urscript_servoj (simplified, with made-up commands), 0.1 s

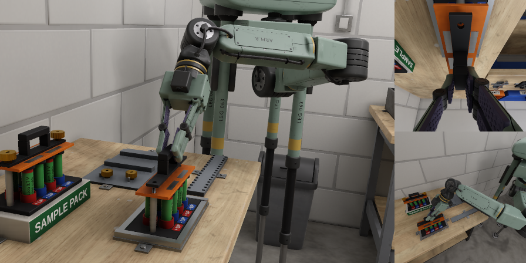R joints -14 105 84 99 112 75 113, 781 -366 941, 61 -26 -75, 39 92 0, 17. Torso joints 580. Base. Camera 1518 -432 1165, -96 15 -25, 14 99 6
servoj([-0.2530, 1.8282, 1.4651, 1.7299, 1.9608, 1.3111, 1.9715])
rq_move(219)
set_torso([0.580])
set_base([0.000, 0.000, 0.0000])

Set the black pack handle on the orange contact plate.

servoj([-0.2540, 1.8211, 1.4739, 1.7347, 1.9695, 1.3048, 1.9661])
rq_move(235)
set_base([0.000, 0.000, 0.0001])
